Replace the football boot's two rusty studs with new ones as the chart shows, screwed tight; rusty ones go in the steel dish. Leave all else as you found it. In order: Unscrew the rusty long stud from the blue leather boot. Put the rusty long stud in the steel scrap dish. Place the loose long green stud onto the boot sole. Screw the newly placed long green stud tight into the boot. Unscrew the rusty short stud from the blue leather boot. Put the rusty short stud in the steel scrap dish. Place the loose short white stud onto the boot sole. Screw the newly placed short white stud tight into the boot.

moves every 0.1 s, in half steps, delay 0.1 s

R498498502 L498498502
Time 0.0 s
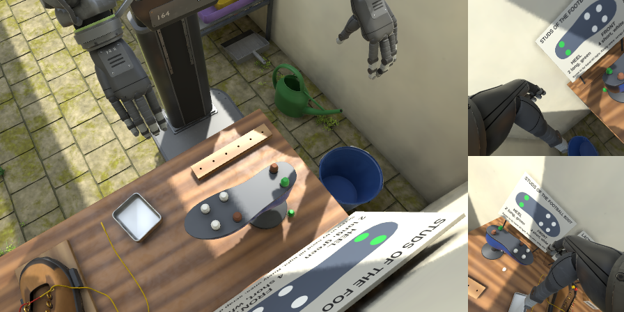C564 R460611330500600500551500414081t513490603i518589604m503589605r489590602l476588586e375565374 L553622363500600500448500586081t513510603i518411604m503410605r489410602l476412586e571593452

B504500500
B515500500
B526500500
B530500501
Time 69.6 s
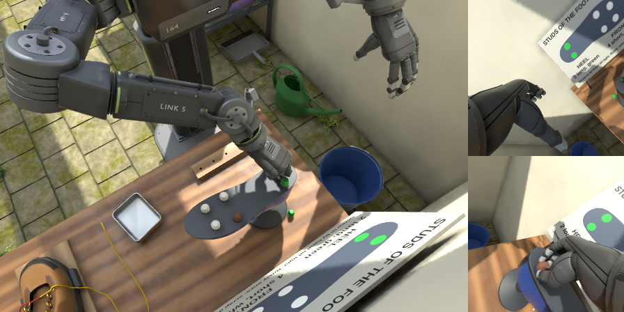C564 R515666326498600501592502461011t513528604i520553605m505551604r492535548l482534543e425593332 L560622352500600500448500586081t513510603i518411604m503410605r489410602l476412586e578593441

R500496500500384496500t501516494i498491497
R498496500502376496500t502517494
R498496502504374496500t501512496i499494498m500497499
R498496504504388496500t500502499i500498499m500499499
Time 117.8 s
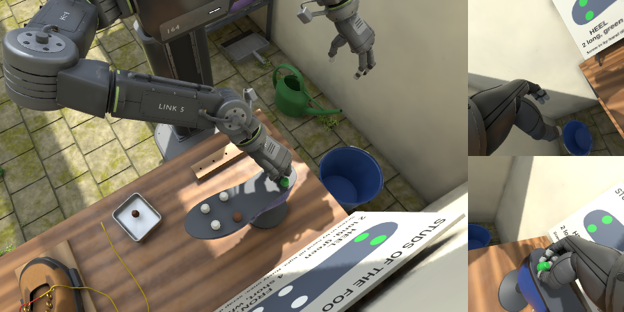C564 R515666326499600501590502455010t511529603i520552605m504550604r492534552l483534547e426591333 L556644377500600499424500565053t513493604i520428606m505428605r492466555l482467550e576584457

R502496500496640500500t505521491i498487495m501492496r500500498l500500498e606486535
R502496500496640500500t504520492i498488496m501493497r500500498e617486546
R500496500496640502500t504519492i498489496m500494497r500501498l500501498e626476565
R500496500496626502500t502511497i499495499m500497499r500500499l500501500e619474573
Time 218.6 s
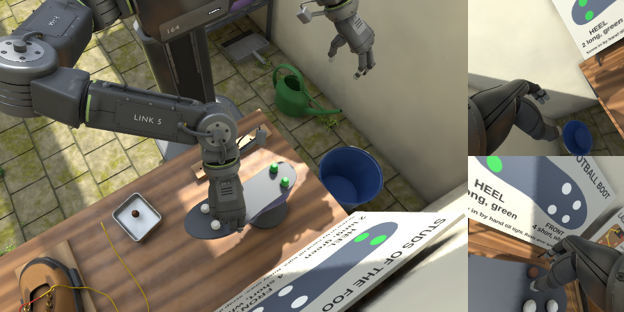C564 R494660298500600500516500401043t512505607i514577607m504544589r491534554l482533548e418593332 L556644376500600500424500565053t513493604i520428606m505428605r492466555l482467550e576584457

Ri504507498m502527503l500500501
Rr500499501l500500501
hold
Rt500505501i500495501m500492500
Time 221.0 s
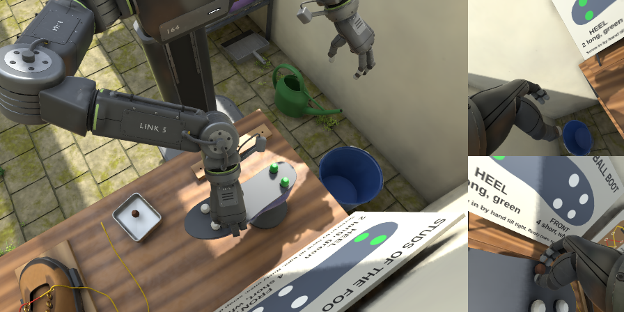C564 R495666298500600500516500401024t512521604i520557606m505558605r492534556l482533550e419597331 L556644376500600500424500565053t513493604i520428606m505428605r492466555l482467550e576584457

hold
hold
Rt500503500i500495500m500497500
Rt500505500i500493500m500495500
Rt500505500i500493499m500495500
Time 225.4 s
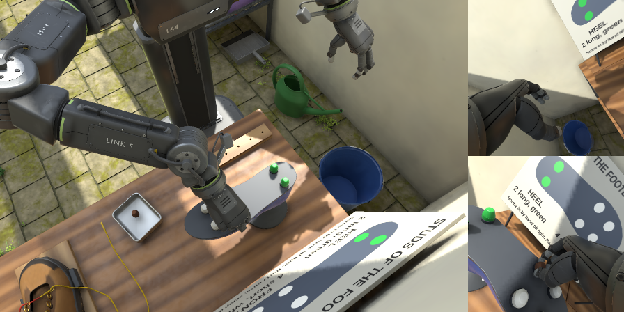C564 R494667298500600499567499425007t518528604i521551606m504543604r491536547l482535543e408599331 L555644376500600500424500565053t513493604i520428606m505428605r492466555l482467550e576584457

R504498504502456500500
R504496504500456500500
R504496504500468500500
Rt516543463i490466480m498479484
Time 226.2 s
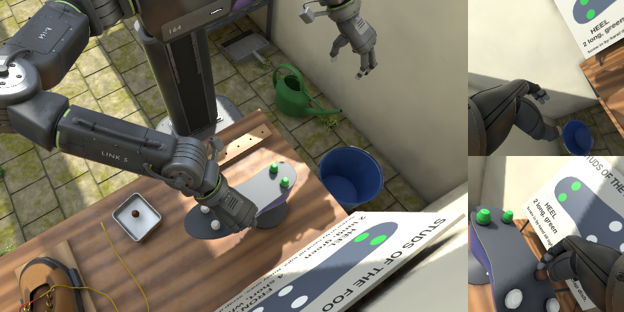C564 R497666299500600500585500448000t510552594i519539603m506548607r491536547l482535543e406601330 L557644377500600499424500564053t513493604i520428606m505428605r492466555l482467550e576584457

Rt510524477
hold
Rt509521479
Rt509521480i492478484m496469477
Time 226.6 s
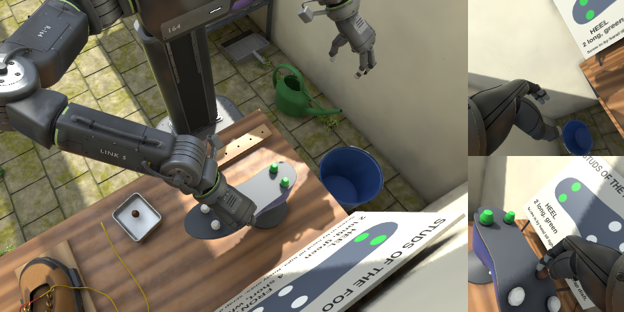C564 R497666299501600500585500448000t511555592i519537603m506549607r491536547l482535543e406601330 L556644377500600499424500565053t513493604i520428606m505428605r492466555l482467550e576584457

R485492493t506511491i495486491m497475484r500500501l500500501
R485484493t502487507i499503499m499493494r500499502l500499503
R485472493t501468512i502518502m499507498r500498507l501497505
R488470495500508500500t501467512i502520502m499508498r500499504l501498505
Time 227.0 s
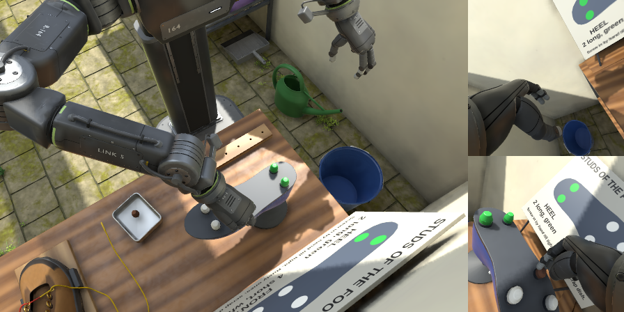C564 R496665299500600500585500447000t511553593i520541604m506550607r491536549l481535544e405601330 L556644377500600499424500565053t513493604i520428606m505428605r492466555l482467550e576584456

R492476499500544502500i501518500m500507499e510484503
R500486504500586502500i499508500r500500502l500500502e534480501
R503494506500618502500i499501500e560476501
R504494504498634500500l500500501
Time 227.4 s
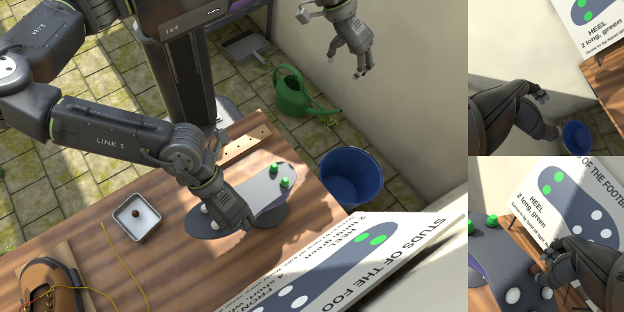C564 R494661298499600501565501424024t512522605i520560605m505558605r491535553l482533549e406599331 L555644376500600500424500565053t513493604i520428606m505428605r492466555l482467550e576584456

R502496502496640500500r500500501e611466510
R500498502496642500500e635448526
R498498502496642502500e653438546
R498496504496636502500r500499501e656444560
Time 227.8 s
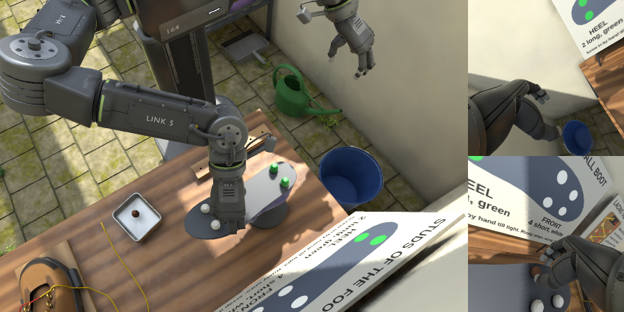C564 R495662298501600502490502401024t512521605i520558605m505558605r491534554l482533550e422593332 L556644376500600500424500565053t513493604i520428606m505428605r492466555l482467550e576584457

R498500504496600502500e619468549
R498508502496556502500
R498518500
R496524500
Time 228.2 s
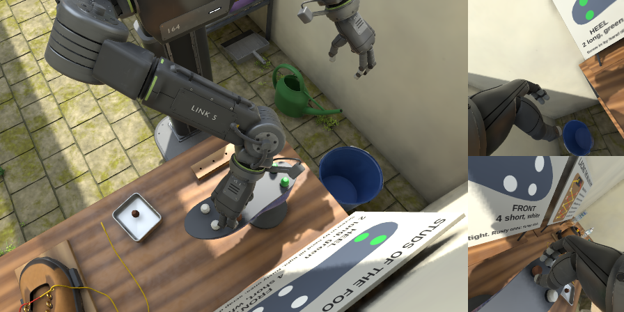C564 R495662299500600500440500420024t512521605i520558605m505558605r491534555l482533550e443586340 L556644377500600500424500565053t513493604i520428606m505428605r492466555l482467550e576584457

R496520500
R498514500
R498508502
hold
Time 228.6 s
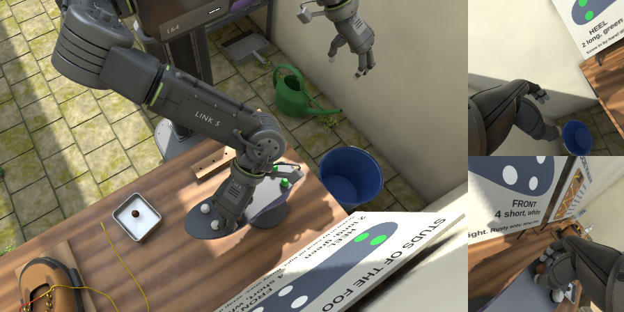C564 R495666299500600500439500420024t512521605i520558605m505558605r491534555l482533550e445588340 L556644376500600500424500565053t513493604i520428606m505428605r492466555l482467550e576584457

hold
hold
R498498500500494500500t500504500i500498500m500498500
R498498500500486500500t500506500i500495500m500495500
R498498500500470498500t500506500
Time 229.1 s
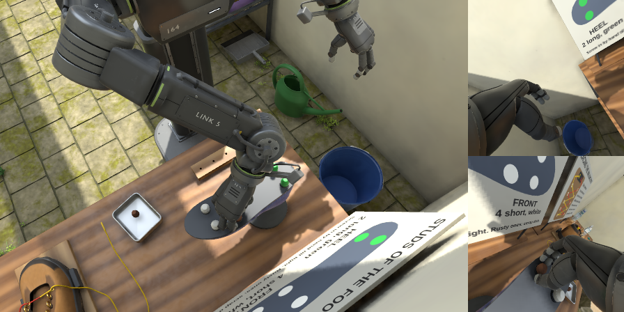C564 R495666299500600500440500420023t512522605i520558605m505558605r491534555l482533550e445588340 L556644377500600500424500565053t513493604i520428606m505428605r492466555l482467550e576584457

R496500502500450498500i500495500m500495500
R496500500500418500500t501508498i499498499m500498499
R496500502502390500500t502518493i499494498m499494497r500500498l501500498e392518464
R496500502502370500500t502525489i498491496m499491495e357556449
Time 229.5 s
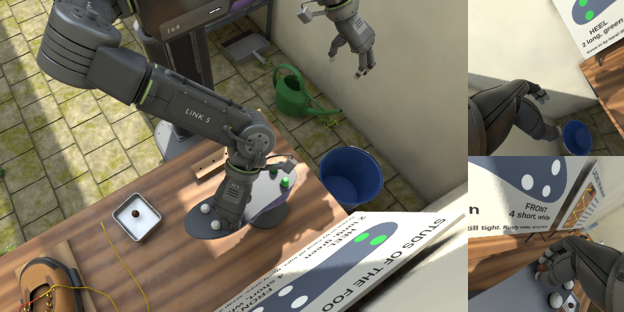C564 R495666299500600500457500409015t513525605i520552605m505553605r491534555l482533550e439586338 L556644377500600500424500565053t513493604i520428606m505428605r492466555l482467550e576584457

R496498500500362498500t501522491r500500497e343586450
R494498499500360496500t500523489i498489495m500488494l501500498
R496498498500360496500t499524489i499488496r500500498
R496498498500366498500t498525488i499488496m500487495r500500498l500500498
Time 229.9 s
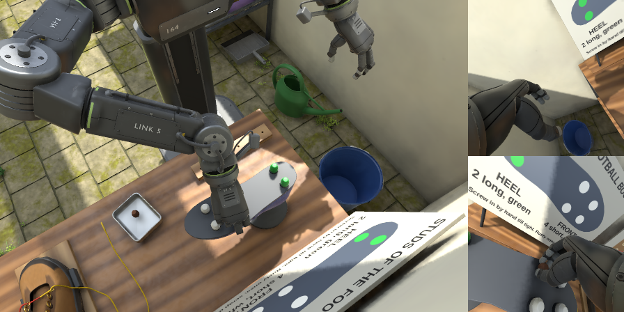C564 R495667299499600501540502409010t516529604i519551604m504552604r492533553l483533547e415596331 L555644376500600500424500565053t513493604i520428606m505428605r492466555l482467550e576584457

R498496498498372496500r500500498l500500498
R500496496500374496500m501487494r500500498e473576488
R500496496500370496500t497523490r500500498l500500498
R500496498502366496500t495522490i497489496m502490495r500501498l500501498
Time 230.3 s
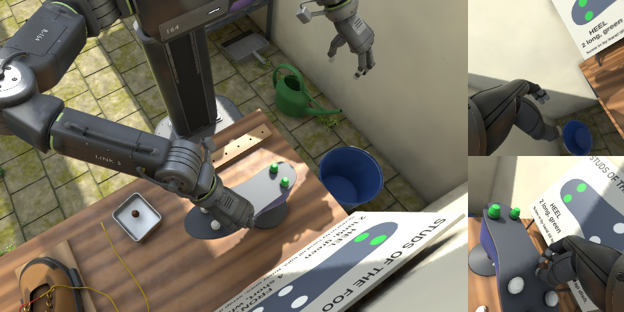C564 R494667299497600500593503463009t516530604i521551605m503552605r492533550l482533545e405605330 L555644376500600500424500565053t513493604i520428606m505428605r492466555l482467550e576584457

R502496502503360494500t495518493i497491497m501492496r500500498e569566488
R503496506503374494500t495508497i498494498m501497498r500500499l501500500
R505496510503400494500t499499500i500497499m500502500r500499501l500500501
R503496512502462498500t501498500i500497499m500504501e536508501
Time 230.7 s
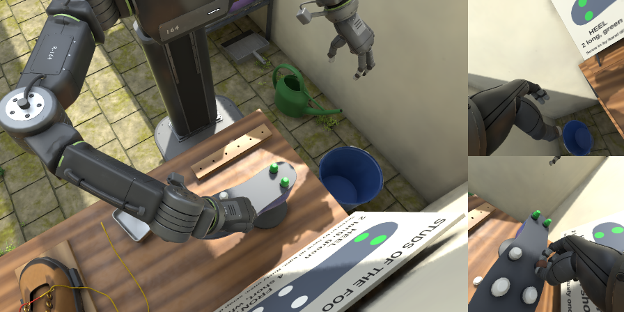C564 R494667297499600500592501539008t517531604i522556606m503548604r492533548l482534543e413617327 L555644376500600500424500565053t513493604i520428606m505428605r492466555l482467550e576584457

R501496510500540500500t502498500i500499500m500504501l500500501e472488501
R498498504500598502500t501499499i500502500m500504500e426466507
R496498502500628500500m500503500
R498498502500632498500t501500499i500501500m500501500
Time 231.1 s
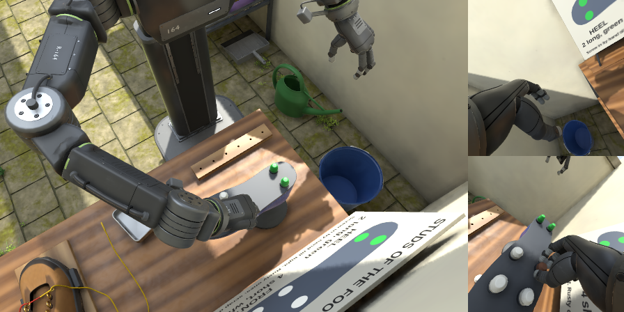C564 R495666298499600500591501542015t517526604i522554605m503553605r492533550l482534544e412616327 L556644377500600500424500565053t513493604i520428606m505428605r492466555l482467550e576584457

R500496504499628494500t500498500r500500501e473418516
R501496506500624496500t499498500l500500501e497434512
R501496508500626496500t499498501i499500500
R502496504498634498500t498499501m501501501r500500502l500499502
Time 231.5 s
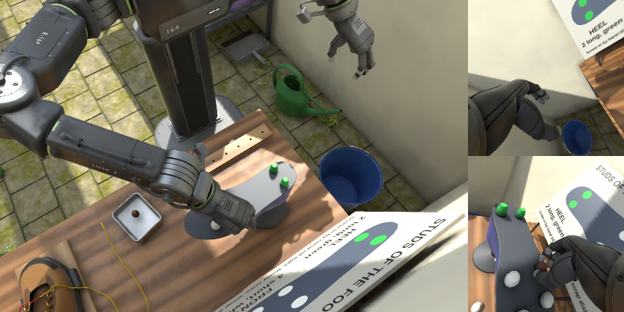C564 R494667298498600500594502467017t518525603i522555605m503554605r492533550l482533545e405604330 L555644376500600500424500565053t513493604i520428606m505428605r492466555l482467550e576584457

R502494500496640498500t497499501l501499502
R502496498494642499500e597472503
R502496500494642501500t498499500i499500500r500500502l500500502e620466511
R500496502496640502500t498503500i499497500m501496500r500501503l500500503e641448529
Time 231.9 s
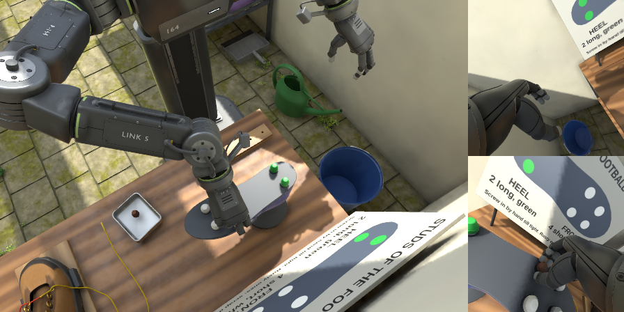C564 R495667299500600502534502406019t515524604i521556605m504555605r492533552l482532547e414599330 L555644376500600500424500565053t513493604i520428606m505428605r492466555l482467550e576584457

R500496502496640502500t498504500i499496500e655444546
R498494502496626502500t499503500i500498500m501498500e646454555
R500492502496586502500t500508498i499498499m500497498
R500494500496544502500t503519493i499493497m499492495r500500498l500501498
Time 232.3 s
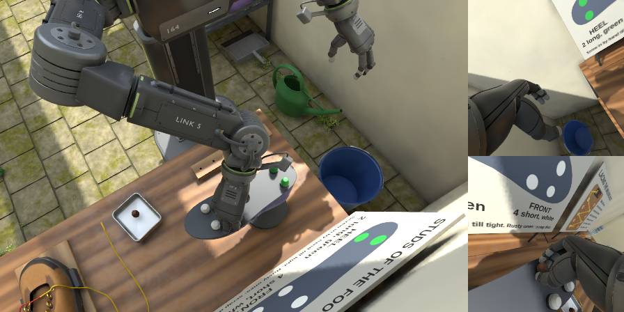C564 R495667299501600502464502407016t512525605i520553605m505553606r492533555l482532550e437590336 L556644376500600500424500565053t513493604i520428606m505428605r492466555l482467550e576584457

R498496500t504528487i498487495m499487493l501500498
Rt504526488r500500497
R496496500t505526488m500485493l501500498
Rr500500498
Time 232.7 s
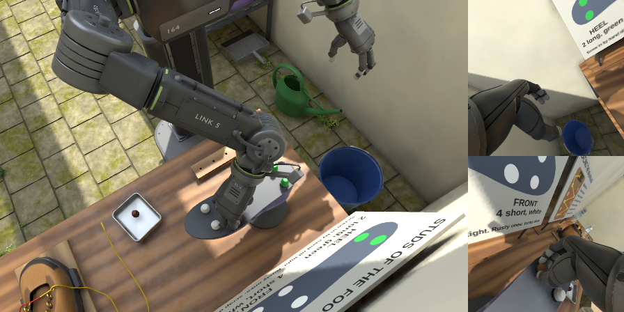C564 R495667299500600500440500420011t511528604i520551604m505552605r492534553l483533548e444589339 L556644377500600500424500565053t513493604i520428606m505428605r492466555l482467550e576584457

R496496500500484500500m499485493r500500498l500500498
R498496498500460500500t504525489r500500498l500500498e476484498
R498496498500426500500t504523490i498491497m498487494r500500498
R496498500502394500500t504521491i499492497m499488494r500500498l500500498e407496474
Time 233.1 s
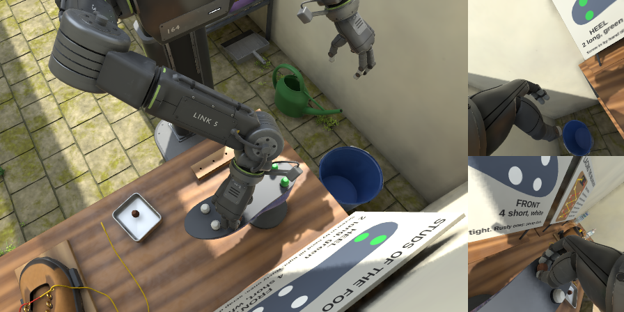C564 R495667299500600500447500415011t512528604i520551604m506552605r492533551l483533546e442588339 L556644377500600500424500565053t513493604i520428606m505428605r492466555l482467550e576584457

R496498502502372498500t504520492i499493498m500490496r500501498l500501498e367534456
R498498500502362498500t502518493i499493498m499491496e347568452
R498496500500360498500i499493498
R498498500500360498500t500516494m500492496r499501499l500501499
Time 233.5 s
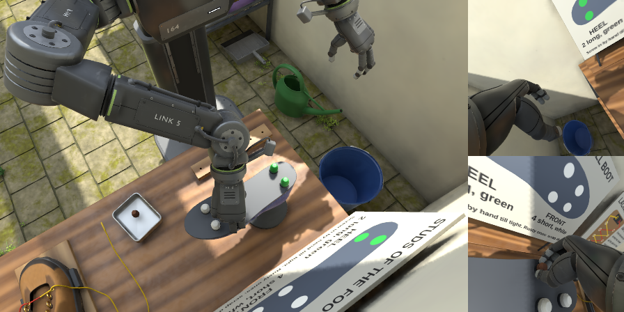C564 R495667299499600501512501401011t515528604i520552605m505551605r492534548l482534544e423591333 L555644377500600499424500565053t513493604i520428606m505428605r492466555l482467550e576584457

R498498502500362498500t499516494
R500496502500368496500t498517493i498491497
R504496502500374496500t497518493i498489496r500501499l500501500
R504496504500378496500t497520492i497485495m501493497
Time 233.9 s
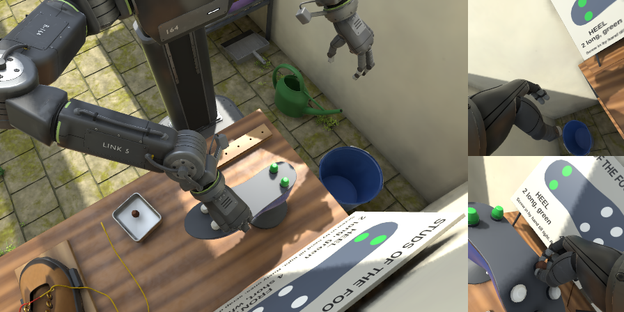C564 R494667298498600501574503433010t517529604i521554605m504549604r491535548l482535543e407600331 L555644376500600500424500565053t513493604i520428606m505428605r492466555l482467550e576584457

R505494506500376496500t496522490i497483494
R505494508502370496500t496523490i496481493m501495498r500501500
R505494510502368496500t496515494i497489497m500498499
R505496510504384496500t500504499i499497499m500500499r499500500
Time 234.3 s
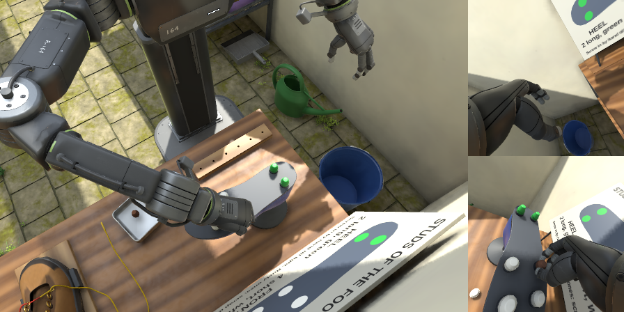C564 R494667298498600500600502499007t517530603i521555606m504545603r492536547l482535543e407612328 L555644376500600500424500565053t513493604i520428606m505428605r492466555l482467550e576584457

R503496512504422496500t502499500i500501500m500501500r500499500e572522497
R501496510502498498500t502498500i500501500m500502500e506500499
R499496510500568500500t501498500i500502500m500504501e446476503
R495496509498616502500t500499499i500503500m500504500e417454510
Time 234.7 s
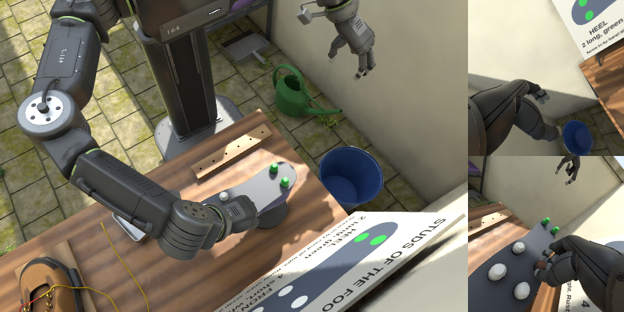C564 R495667298500600500585500553011t517527604i521556606m504546603r492535547l482535543e417618327 L556644376500600500424500565053t513493604i520428606m505428605r492466555l482467550e576584457

R497498508500634500500i500501500m500503500
R499498506502632498500
R501498506502624496500i500499500
R501498506500622496500e509440511
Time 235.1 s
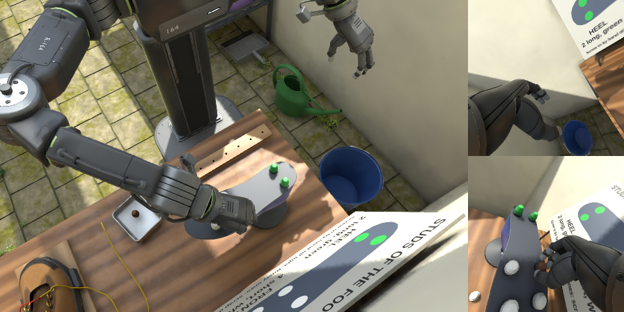C564 R494667298498600500599502485016t517526603i521558606m504551604r492535547l482535543e405608329 L555644377500600500424500565053t513493604i520428606m505428605r492466555l482467550e576584457

R501496506498626496500
R500496504498634498500
R502496502496640498500m500498499
R502496500496642498500e607476504
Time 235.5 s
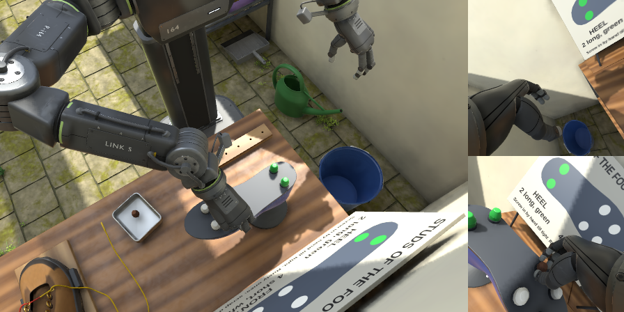C564 R494667299499600502571502429016t517526603i521557606m504551604r492535547l482535543e409600330 L556644376500600500424500565053t513493604i520428606m505428605r492466555l482467550e576584457

R502496502496642500500t498498501i499499500m501500500r500500502l500499502e626468515
R500496502496642502500t496497501i499495500m501503502r500499508l500497507e646452533
R498496502496640502500t497509498i498493498m501499500r500499507l501498506e655450550
R500494502494598503500t500520493i498489496m500492497r500500503l501499502e619456549
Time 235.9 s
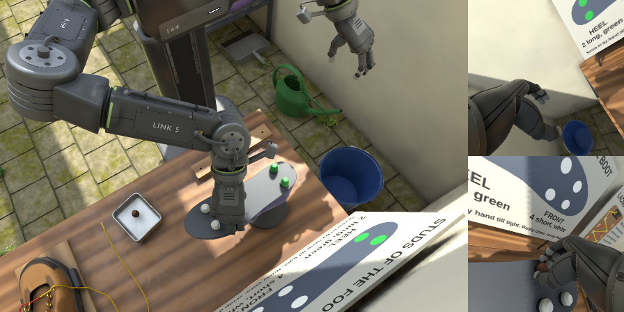C564 R495667299501600502486503401018t515524604i520556606m505552604r492535550l482534545e427594332 L556644376500600500424500565053t513493604i520428606m505428605r492466555l482467550e576584457

R500492502494532501500t502528488i498486495m500487494r500500498l501501498
R498492500496460500500i498488496
R496494498498408500500t504524490m499486494r500500498l500500498e424494481
R498496500500378500500t504525489r500500498l500500498e378528463
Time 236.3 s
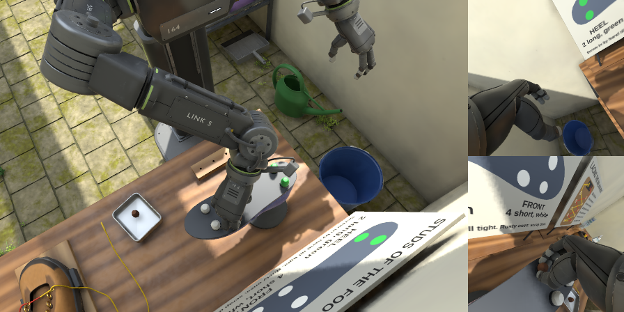C564 R495667299500600500457500410011t512527603i520551605m506552604r492534552l483534547e439588338 L556644377500600500424500565053t513493604i520428606m505428605r492466555l482467550e576584457

R498496502500364498500r500500498e353564455
R498494500500360498500r500500498l500500498
R498494500498360498500
R498494502498366498500t502524490m501490495r500501498l500501499
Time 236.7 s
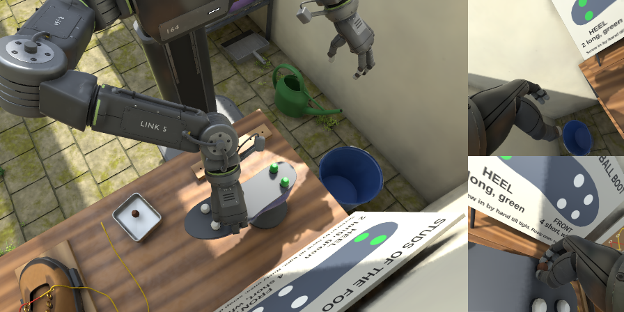C564 R495667299499600501520501402011t514528604i519552605m503550604r492534550l482534545e417595331 L555644376500600500424500565053t513493604i520428606m505428605r492466555l482467550e576584457

R500494502500372496500t500523491m501492496l500501499
R502494502500378496500t498519492m502493496
R504494502500378496500t496517493i499488496m502495497r499501499l500501499e485582485
R504494504498374498500t495514494i499489496m501498498
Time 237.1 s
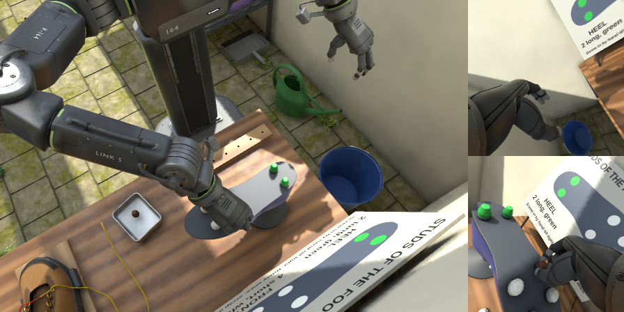C564 R494667298499600501588502453008t517530603i520555605m503546603r492535548l482534543e405602330 L555644376500600500424500565053t513493604i520428606m505428605r492466555l482467550e576584457

R505494506500368498500t496513495i499490497m501502501
R503496508502366498500t499509497i499492498m500501500e581560487
R503496510504382496500t501503500i499497500m500499500e594534491
R501496510504414496500t503499500i499500500
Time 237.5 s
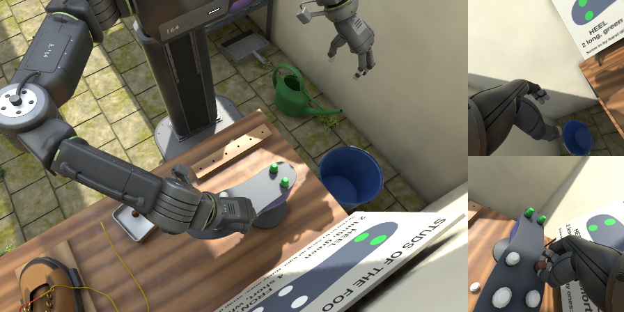C564 R494666298498600499597502526009t512530603i521555605m505547604r491536547l482535543e410615328 L556644376500600500424500565053t513493604i520428606m505428605r492466555l482467550e576584457

R501496510502488498500t503498500i499501500m500500499
R499496508500562502500t502498499i500502499m500502499
R495498509498612504500t501499500i500503500m500503500e422460507
R495498509500632502500t501499500i500502500m500503500e431438512
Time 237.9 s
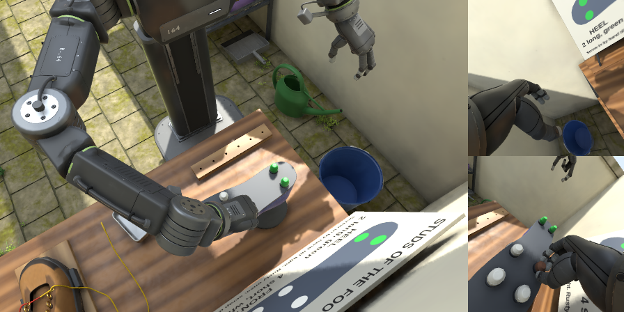C564 R495666298501600500587499550012t513526604i520555606m504546603r491536547l482535543e414617327 L556644376500600500424500565053t513493604i520428606m505428605r492466555l482467550e576584457

R499498508500632498500i500499500e457420516
R501498506500626496500i500499500
R501500506500622496500e509438511
R499498506500626498500m501499500
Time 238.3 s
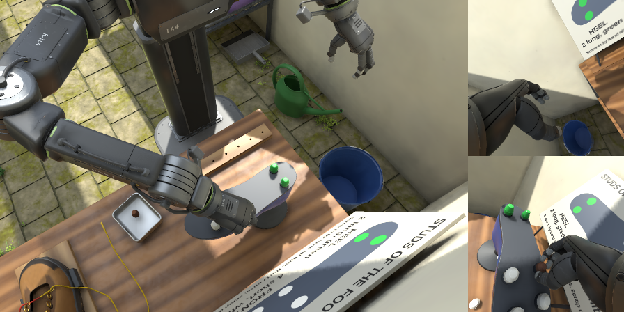C564 R495666298498600500595502469016t514525604i520557605m504551603r491536547l482535543e405605330 L555644377500600500424500565053t513493604i520428606m505428605r492466555l482467550e576584457

R500498504498632498500
R500496500496638498500
R500498500496642500500m500497499e603476505
R498498502496642500500m499496499e624468515
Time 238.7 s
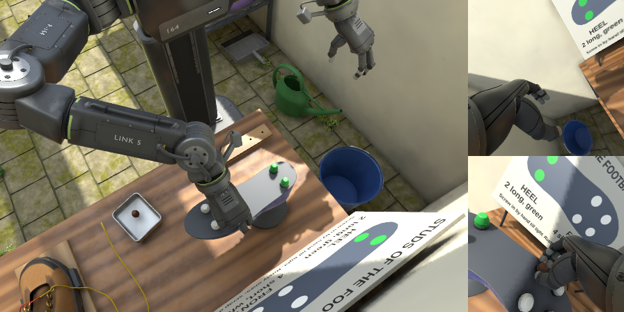C564 R495666299500600502548502412017t514525604i520557606m505552604r491536547l482535543e412599330 L556644376500600500424500565053t513493604i520428606m505428605r492466555l482467550e576584457

R498498502496642502500t498498501i500494500m500503502r500498508l501498507e646452533
R498496502494642505500t499509498i499494499m500498500e657450550
R498492502494618505500t501520493i498490496m500493497r500499504l500499504e635460552
R500490502494572503500t503529488i498487495m499486494r500501498l500500498e588480536
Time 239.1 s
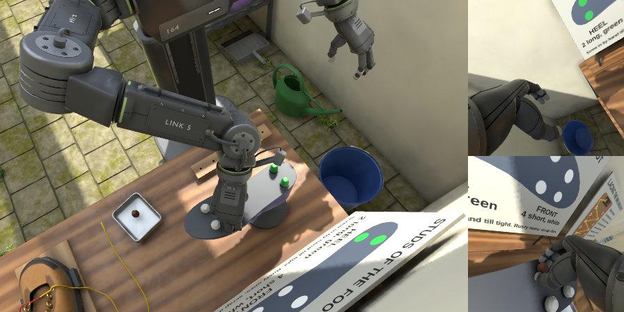C564 R495667299501600502468503405016t513525604i520553605m505552605r491534553l482533548e433592334 L556644376500600500424500565053t513493604i520428606m505428605r492466555l482467550e576584457

R498492500t504526489r500500498l501500498
Rm499485493r500500498l501501498
R494494501498504502500t506521491i498491496m500486493r500500498l500501498
Rt505519492i498492497m501490495
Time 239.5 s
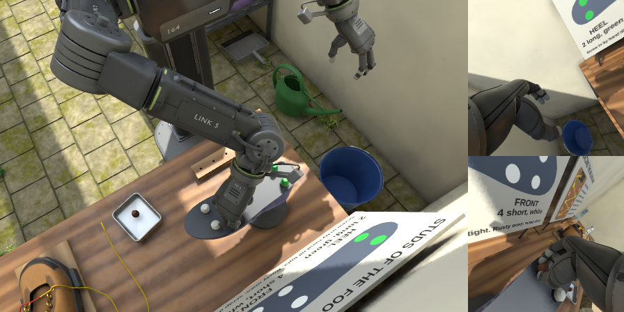C564 R495667299501600501441501419011t511528604i520551605m504552605r491534552l482533547e443589339 L556644376500600500424500565053t513493604i520428606m505428605r492466555l482467550e576584457

Rt504515495i498494498m502493497r500500498l500500498
R498494500498498500500t504517494i498493498r500501498l500500498
R498494498498478498500t503519493i498491497m500491496r500501498
R498494498500452498500t503520492r500501498l500501499
